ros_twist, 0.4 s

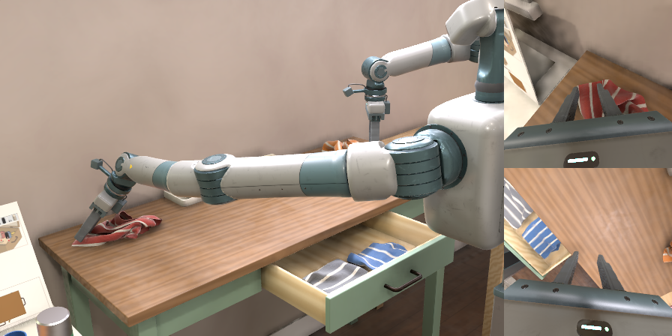R 559 -239 1008, 0 0 -100, 70 -71 0, 47. L 906 596 890, 49 41 -77, 65 -76 0, 45. Base. Camera -589 1182 1622, 73 -59 -34, -64 -77 -4

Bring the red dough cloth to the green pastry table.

right_twist: {linear: {x: 0.000, y: 0.000, z: 0.000}, angular: {x: 0.00, y: 0.00, z: 0.00}}
right_gripper: {position: 0.047}
left_twist: {linear: {x: 0.005, y: 0.005, z: -0.008}, angular: {x: 0.00, y: 0.00, z: 0.00}}
left_gripper: {position: 0.045}
cmd_vel: {linear: {x: 0.000, y: 0.000}, angular: {z: 0.000}}
